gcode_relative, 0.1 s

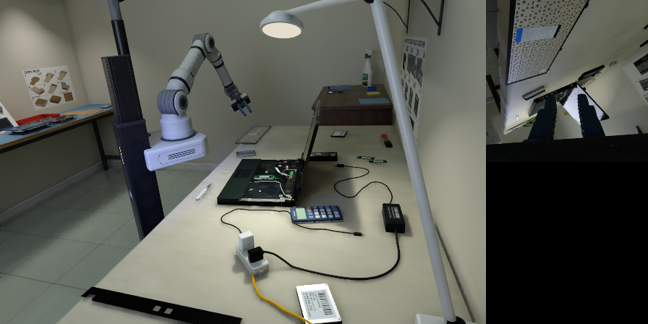R 521 122 128, -8 -87 -48, 86 -30 41, 26. Base. Camera -404 -1427 505, 46 82 -35, 85 -52 -9

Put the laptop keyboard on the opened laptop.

G91 G1 X-2.5 Y5.1 Z-8.2 A-3.2 B-7.2 C1.2 S25.5
